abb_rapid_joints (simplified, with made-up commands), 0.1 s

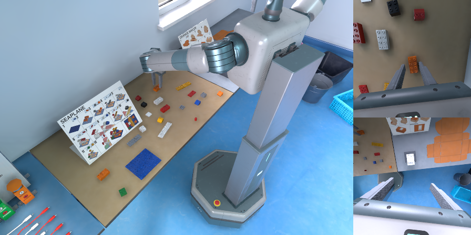R joints -3 124 8 123 121 -75 33, 414 -439 550, 0 0 -100, 0 -100 0, 128. L joints 63 17 -94 55 -106 66 -30, 695 158 45, 0 1 -100, 95 32 0, 47. Torso joints 887. Base. Camera -468 846 1168, 54 -40 -74, -59 -80 0
T_ROB_R: MoveAbsJ [-3.5,123.8,8.0,123.5,120.8,-74.8,32.8], v10, fine, tool0;
T_ROB_R: g_MoveTo 128.0;
T_ROB_L: MoveAbsJ [63.2,17.3,-94.0,54.7,-105.6,65.9,-29.7], v10, fine, tool0;
T_ROB_L: g_MoveTo 47.4;
Set_torso [886.7];
Set_base [0.0,0.0,0.0];

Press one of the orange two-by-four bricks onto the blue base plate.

T_ROB_L: MoveAbsJ [62.3,15.2,-93.5,49.9,-104.7,64.9,-32.8], v200, fine, tool0;
Set_base [0.0,-0.2,0.0];
